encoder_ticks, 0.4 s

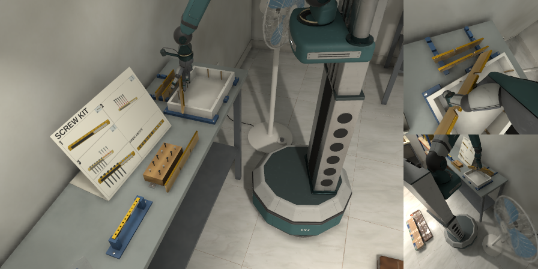R joints -5 57 93 31 96, 587 81 940, 0 60 -80, -1 -80 -60, 5, tips 66 27 114, 21 55 126, 5 40 64. Torso joints 823. Base. Camera 350 1278 1837, 11 -71 -70, -99 -7 -8
1987,2691,3108,2397,3141,5,66,27,114,21,55,126,5,40,64,823,0,0,2048

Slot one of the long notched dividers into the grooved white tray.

1982,2691,3110,2396,3146,6,66,24,114,21,54,125,5,40,66,823,0,0,2048
